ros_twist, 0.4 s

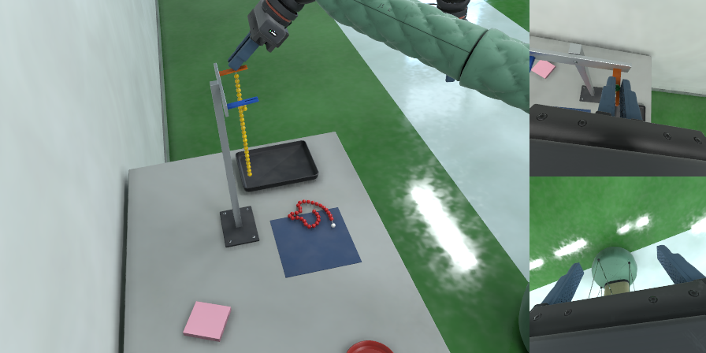R 615 -183 217, 0 0 -100, 0 -100 0, 110. L 1114 52 395, 71 8 -70, 10 -99 0, 9. Camera 1015 1005 879, 6 -77 -64, -100 0 -9

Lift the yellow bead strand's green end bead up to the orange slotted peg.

right_twist: {linear: {x: 0.000, y: 0.000, z: 0.000}, angular: {x: 0.00, y: 0.00, z: 0.00}}
right_gripper: {position: 0.110}
left_twist: {linear: {x: 0.000, y: 0.002, z: 0.000}, angular: {x: 0.00, y: 0.00, z: 0.00}}
left_gripper: {position: 0.038}
